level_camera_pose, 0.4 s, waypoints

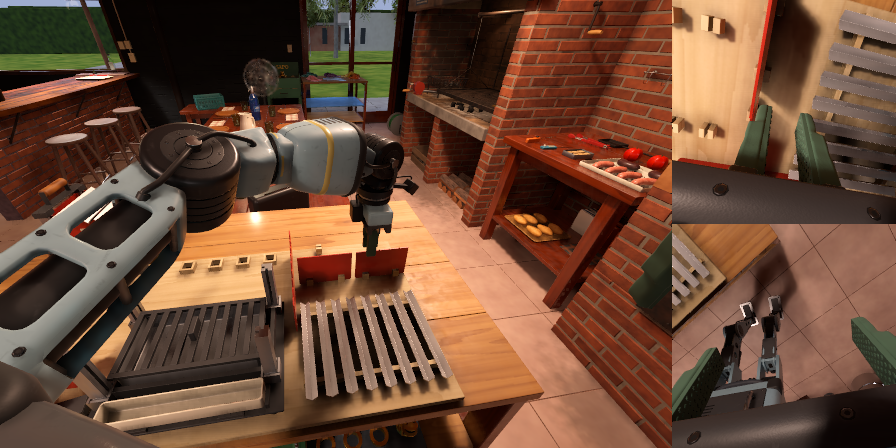R 339 192 156, 0 100 0, 96 0 -29, 110. L 74 390 482, -1 100 -1, 15 -1 -99, 22. Base. Head 17 34. Camera 526, 0 56 83, 100 0 0
R585548289500600500596500471110 L518598371499600499515499401022 B500500500 E500500

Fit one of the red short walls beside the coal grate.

L521606378499600500514500401022 B500501500
